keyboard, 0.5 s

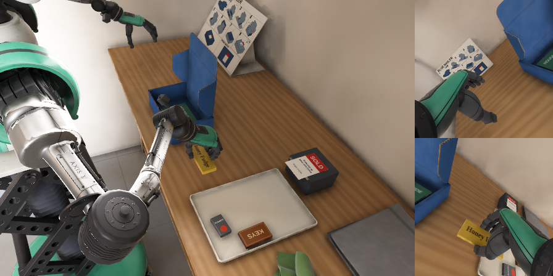R 18 696 662, -1 100 8, 91 -2 42, 40, tips 15 12 124, 21 67 126, 4 67 125, -13 68 121, -27 62 109. L -236 628 1215, 23 97 6, -95 24 -21, 84, tips 15 3 125, 21 -96 126, 4 -97 126, -13 -97 121, -28 -97 106. Base. Camera 1573, 3 69 72, 100 -5 0

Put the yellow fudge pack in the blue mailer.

R> a65 r2 w93 q1 x15 L> x1
